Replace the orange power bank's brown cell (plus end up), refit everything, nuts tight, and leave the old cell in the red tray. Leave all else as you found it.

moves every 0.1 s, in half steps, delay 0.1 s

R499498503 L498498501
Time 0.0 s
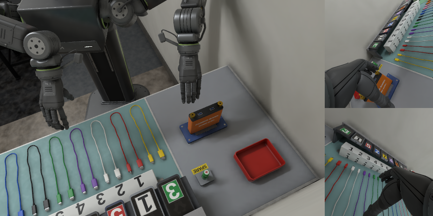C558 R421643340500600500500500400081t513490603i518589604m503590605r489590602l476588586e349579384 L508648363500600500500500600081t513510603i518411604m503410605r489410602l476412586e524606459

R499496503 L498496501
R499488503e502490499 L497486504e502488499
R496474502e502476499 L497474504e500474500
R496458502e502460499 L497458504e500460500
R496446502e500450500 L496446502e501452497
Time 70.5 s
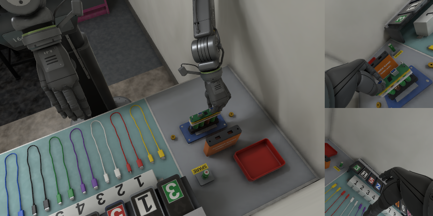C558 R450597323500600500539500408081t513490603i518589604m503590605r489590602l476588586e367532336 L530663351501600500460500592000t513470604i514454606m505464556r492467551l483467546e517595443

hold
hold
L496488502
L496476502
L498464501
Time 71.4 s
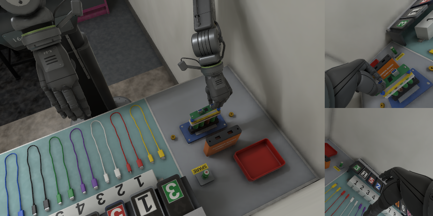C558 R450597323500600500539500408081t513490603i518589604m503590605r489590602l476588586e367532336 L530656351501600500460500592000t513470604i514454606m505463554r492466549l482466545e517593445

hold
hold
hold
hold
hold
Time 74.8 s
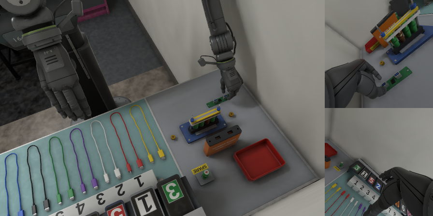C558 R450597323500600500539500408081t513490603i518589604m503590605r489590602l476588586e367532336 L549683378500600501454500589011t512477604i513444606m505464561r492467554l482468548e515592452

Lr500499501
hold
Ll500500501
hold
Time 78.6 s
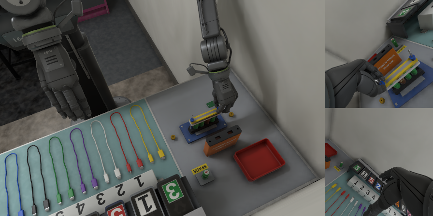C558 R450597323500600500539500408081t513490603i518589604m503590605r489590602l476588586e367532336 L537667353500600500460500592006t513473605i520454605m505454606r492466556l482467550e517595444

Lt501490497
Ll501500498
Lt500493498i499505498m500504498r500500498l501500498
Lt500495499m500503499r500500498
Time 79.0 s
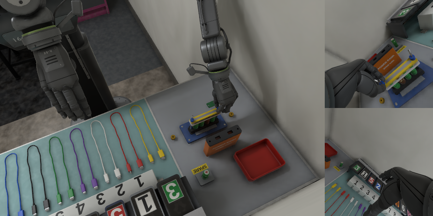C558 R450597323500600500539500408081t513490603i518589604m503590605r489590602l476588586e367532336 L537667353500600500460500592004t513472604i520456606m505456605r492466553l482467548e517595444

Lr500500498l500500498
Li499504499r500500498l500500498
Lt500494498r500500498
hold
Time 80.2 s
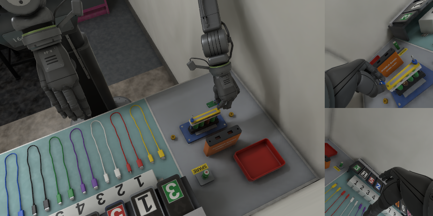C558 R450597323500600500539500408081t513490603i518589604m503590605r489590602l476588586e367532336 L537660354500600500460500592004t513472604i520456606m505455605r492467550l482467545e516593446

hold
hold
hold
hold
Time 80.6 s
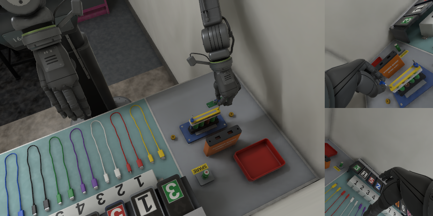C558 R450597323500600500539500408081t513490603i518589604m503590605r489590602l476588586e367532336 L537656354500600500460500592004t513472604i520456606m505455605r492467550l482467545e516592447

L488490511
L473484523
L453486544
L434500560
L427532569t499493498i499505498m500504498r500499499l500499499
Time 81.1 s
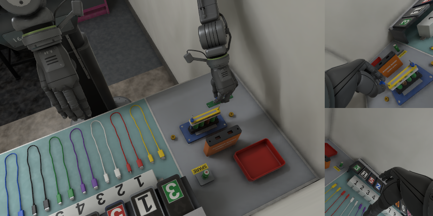C558 R450597323500600500539500408081t513490603i518589604m503590605r489590602l476588586e367532336 L534655357500600500460500592004t513472604i520456606m505455605r492467550l482467545e516590450

L427564569t499492498i498505498
L436592559t500491498i498506498m500505498
L445606550i498505498r499499499l500499499
L458610537t501491497
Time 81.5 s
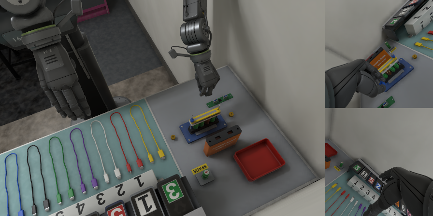C558 R450597323500600500539500408081t513490603i518589604m503590605r489590602l476588586e367532336 L523663368501600500460501592004t512472604i520456606m505456605r492466549l482466544e513586456

L469608527
L480592517
L488572511r500499499
L494550505
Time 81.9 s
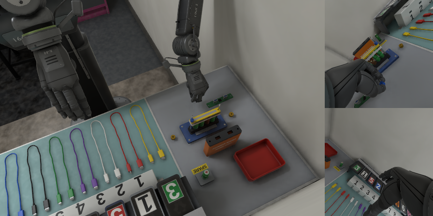C558 R450597323500600500539500408081t513490603i518589604m503590605r489590602l476588586e367532336 L517681372500600500460500592003t512472604i520456606m505456605r491465548l482465543e514591453

L496532502t500493498i499504498m500503498
L498518501t500498499i500501499m500501499
L498506501t500501500i500499500m500499500r500501501
Lt500501500i500499500m500499500
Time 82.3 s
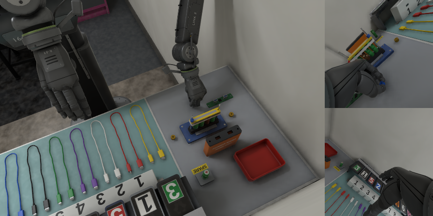C558 R450597323500600500539500408081t513490603i518589604m503590605r489590602l476588586e367532336 L517688373500600500460500592004t512472604i520456605m505456605r491464547l482465543e515595451

Lt500502500i500498500m500498500
Lt500502500i500497500m500497500
Lt500506500i500493500m500492500r500500501l500500501
Lt500507500i500488500m500489500r500501502l501502502
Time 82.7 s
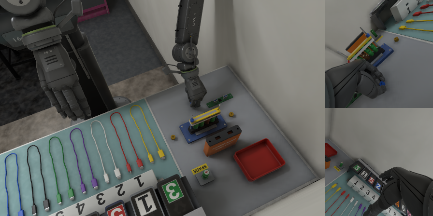C558 R450597323500600500539500408081t513490603i518589604m503590605r489590602l476588586e367532336 L517688373500600500460500592009t512475604i520454605m505453605r492465548l482465543e515595451

Lt500505500i500490500r500501505l500502504
L498494501t500501500l500501503
L498476501i500498500l500500503
L497452499r500500502
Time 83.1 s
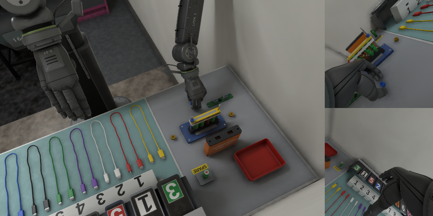C558 R450597323500600500539500408081t513490603i518589604m503590605r489590602l476588586e367532336 L517688373500600500460500592025t512481604i520443605m505443605r492466552l482467547e515595451

L496420493r500500502
L495392482l500500501
L493378465l500500501
L491378446r500500501l500500501
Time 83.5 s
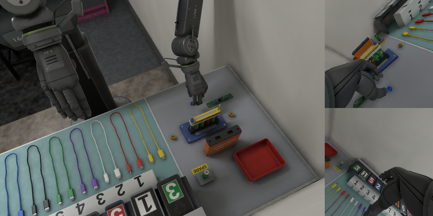C558 R450597323500600500539500408081t513490603i518589604m503590605r489590602l476588586e367532336 L517677372501600500460500592025t512480604i520442605m505442605r492466555l482467548e514590454

L488388423l500500501
L486400406
L487410395
L486422393e521536418
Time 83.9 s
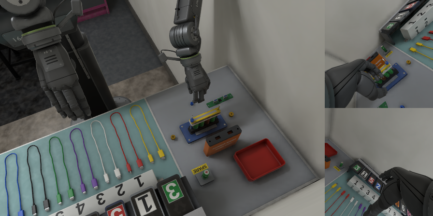C558 R450597323500600500539500408081t513490603i518589604m503590605r489590602l476588586e367532336 L516659361500600500460500592025t512480604i520442605m505442605r492466555l482467549e515589452

L487468412
L490524440
L494568470
L496586488t500499500i500502500m500502500
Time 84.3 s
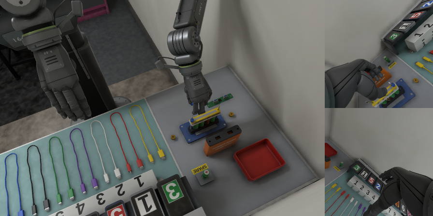C558 R450597323500600500539500408081t513490603i518589604m503590605r489590602l476588586e367532336 L514652345500600501460500592025t512480604i520442605m505442605r492466555l482467550e517595440

L497576499t500496500i500505500m500505500
L496558502i500505500m500505500
L496534502t500496500i500505500m500505500
L496516502t500497500i500505500m500505500
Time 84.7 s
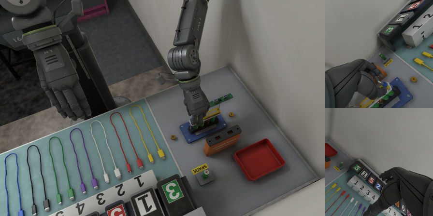C558 R450597323500600500539500408081t513490603i518589604m503590605r489590602l476588586e367532336 L514665344500600500460500592018t512477604i520446605m505446605r492466556l482467550e517600437

Lt500497500i500505500m500505500
Lt500497501i500506500m500505500
Lt500497501i500506500m500501500
Lt500496500i500506500
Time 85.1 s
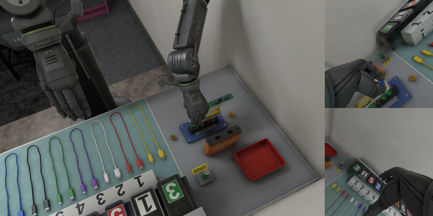C558 R450597323500600500539500408081t513490603i518589604m503590605r489590602l476588586e367532336 L514667344500600500460500592010t512474604i520452606m505450606r492466556l482467550e517600436

Lt500494500
Lt500496499i499503499m500503499
Lt501492498i498504498m500506498r500500499l501500499
Lt501490496i498505497m500508496r500500497l501500498
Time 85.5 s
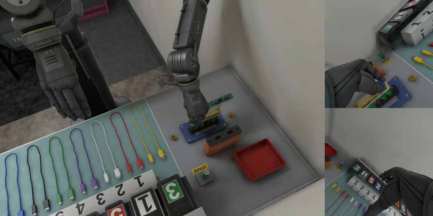C558 R450597323500600500539500408081t513490603i518589604m503590605r489590602l476588586e367532336 L514667344500600500460500592006t512471605i521456606m505450606r492466556l482467550e517600436

hold
Lt501489496i499506498m499509496l501500498
L499496503r500500498l500500498
L499488503r500500498
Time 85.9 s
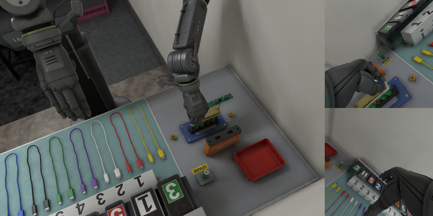C558 R450597323500600500539500408081t513490603i518589604m503590605r489590602l476588586e367532336 L514667343500600500460500592004t513470604i520456605m506450606r492467553l482467548e517600436

L499476503r500500498l500500498
L498464501
L498456501t500492498i499503499m500505498r500500498l500499498
L498452501
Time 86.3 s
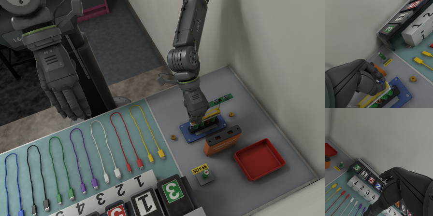C558 R450597323500600500539500408081t513490603i518589604m503590605r489590602l476588586e367532336 L514664344500600500460500592002t513470604i520457605m505452605r492467551l482467545e517599437

L498454501r500499498
L498466501l500499499
hold
hold
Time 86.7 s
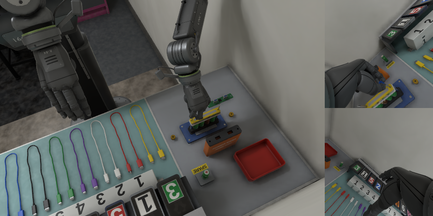C558 R450597323500600500539500408081t513490603i518589604m503590605r489590602l476588586e367532336 L514657344500600500460500592003t513470605i520457606m505452606r492466549l482466544e517597438

L496496500r500499500
hold
hold
hold
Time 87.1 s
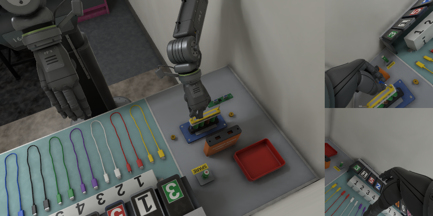C558 R450597323500600500539500408081t513490603i518589604m503590605r489590602l476588586e367532336 L514656344500600500460500592003t513470605i520457606m505452606r492465548l482465543e517597438

L490492516
L482486536
L472484564
L461490583
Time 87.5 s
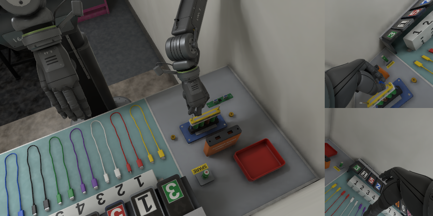C558 R450597323500600500539500408081t513490603i518589604m503590605r489590602l476588586e367532336 L512655347500600500460500592003t513470605i520457606m505452606r492465549l482465543e517596440

L459522588
L461560583t500490497i499504499m500507497r499499499
L467594568t500489496i498504498
L474612554t500492498i499503499m500506498
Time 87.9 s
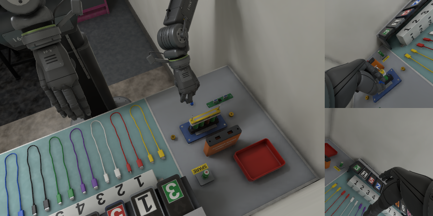C558 R450597323500600500539500408081t513490603i518589604m503590605r489590602l476588586e367532336 L507660360501600500460501592003t512470605i521457606m506452606r492464548l482465543e515591450

L481618541
L485614532m499506497
L489594522t501491497m499507497
L493572513t501490496m499507496
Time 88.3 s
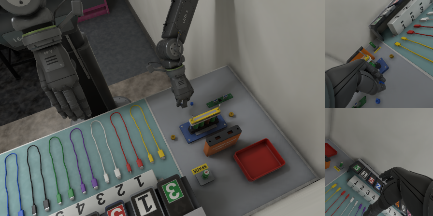C558 R450597323500600500539500408081t513490603i518589604m503590605r489590602l476588586e367532336 L504679367500600500460500592003t512470605i520457606m505452606r491464548l482465543e515595450

L496550505t501489496i499504498
L496534502t500493498i499502499m500505498
Lt500498500i500501500m500502500
Lt500501500i500499500m500499500
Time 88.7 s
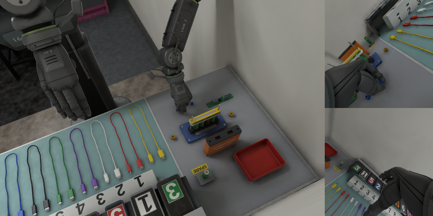C558 R450597323500600500539500408081t513490603i518589604m503590605r489590602l476588586e367532336 L504688368500600500460500592003t512470605i520457605m505452606r491464548l482465543e515600447

Lt500501500i500499500m500499500
Lt500502500i500498500m500498500
L498498501t500502500i500497500m500497500
Lt500505500i500492500m500494500r500501501l500500501
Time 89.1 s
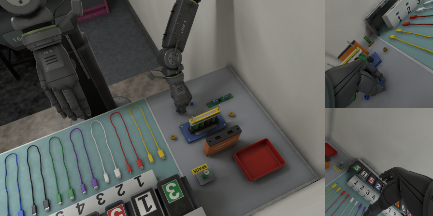C558 R450597323500600500539500408081t513490603i518589604m503590605r489590602l476588586e367532336 L504688368500600500460500592007t512473605i521455606m505451606r491464548l482465543e515600447

Lt500509499i500487499m500489499r500502503l500502502
Lt500507500m500492500r500501502l501502503
L498494501t500499500i499497500m500500499r501502503l500501502
L498476501t500502500i499496500m500498500r500500505l501501503
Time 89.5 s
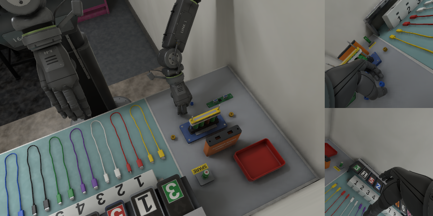C558 R450597323500600500539500408081t513490603i518589604m503590605r489590602l476588586e367532336 L504688368500600500460500592025t512480605i521443605m505441605r491466550l482467546e515600447

L499452498t500502500i499496501m500498500r500500504
L505420493l501501502
L513394486i500498500r500500502l500500501
L524378477l500500501
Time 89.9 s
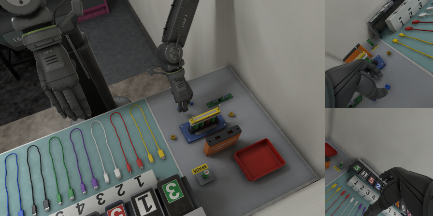C558 R450597323500600500539500408081t513490603i518589604m503590605r489590602l476588586e367532336 L504680367500600500460500592029t512481605i519440606m505440605r491466554l482468548e515597449

L532376470
L547392456l500500501
L563416443
L579458431
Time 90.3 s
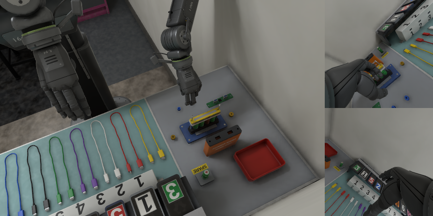C558 R450597323500600500539500408081t513490603i518589604m503590605r489590602l476588586e367532336 L511661361501600500460500592029t512481605i520440605m505440605r492466556l482468549e515590452

L585498425500500500500e515532441
L568536439
L543558460t501496500i500503500m500503500
L519560484t501494500i500505500m500505500
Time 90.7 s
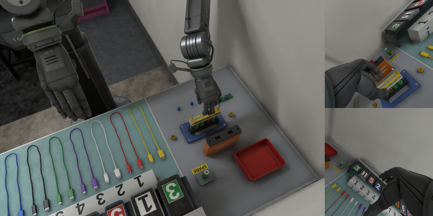C558 R450597323500600500539500408081t513490603i518589604m503590605r489590602l476588586e367532336 L524661350499600501460499592029t512481605i520440605m505440605r492466556l482468550e517594445

L504550495m500505500
L498532501t500495500i500505500m500505500
Lt500496500i500505500m500505500
L498504501t500495500i500505500m500505500
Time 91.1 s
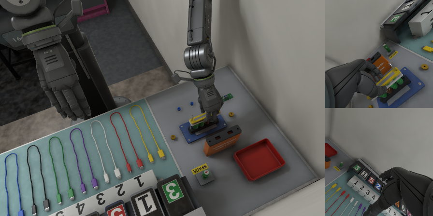C558 R450597323500600500539500408081t513490603i518589604m503590605r489590602l476588586e367532336 L525669349500600501460500592017t513475605i520446605m505446606r492466556l482468550e517598441

Lt500499500i500501500m500501500
Lt500492497i500503499m500503498r500500499
Lt501485495i499506498m500506497r500500497l501499498
Lt502481493i499508497m500508496
hold
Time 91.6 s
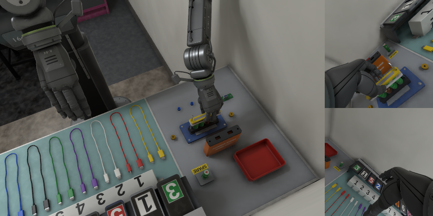C558 R450597323500600500539500408081t513490603i518589604m503590605r489590602l476588586e367532336 L525669349500600500460500592014t513473604i520447605m506447605r492466554l482467549e517598440

Li499509497m499509496r500500498l501500498
Lr500500498
L498494501r500500498l500500498
L498486501
L498474501r500500498l500500498
L496464502
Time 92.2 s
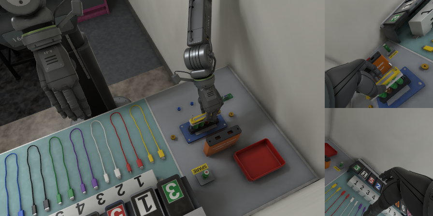C558 R450597323500600500539500408081t513490603i518589604m503590605r489590602l476588586e367532336 L526669349500600500460500592013t513473604i520448605m505447605r492466551l482467546e517598441

L496460502
L496458502r500499498l500499499
L498458501
L496460500
